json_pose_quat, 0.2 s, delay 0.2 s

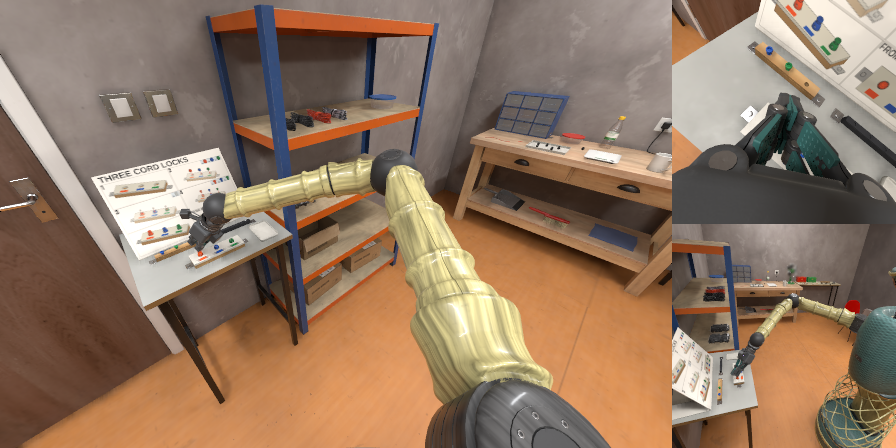R 934 -87 65, 57 35 -74, 51 -86 -1, 0. Camera 119 -55 605, 65 -50 -57, -61 -79 0
{"arm": {"position": [0.934, -0.087, 0.065], "rotation": [0.098, -0.900, -0.247, -0.346], "gripper": 0.000}}

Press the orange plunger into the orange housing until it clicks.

{"arm": {"position": [0.933, -0.085, 0.071], "rotation": [0.099, -0.900, -0.248, -0.344]}}
